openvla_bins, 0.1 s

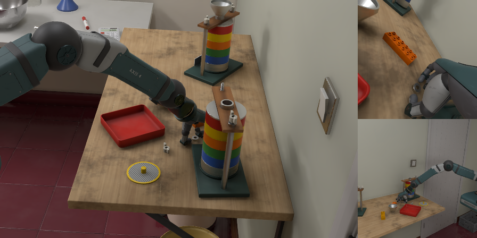R 50 66 1383, -5 83 55, 79 -30 53, 20, tips 17 22 107, 17 71 107, 6 43 70. Base. Camera 815, 5 -83 -55

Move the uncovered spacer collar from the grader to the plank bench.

128 121 122 128 128 128 48 129 130 128 129 126 127 128 128 128 128 128 128
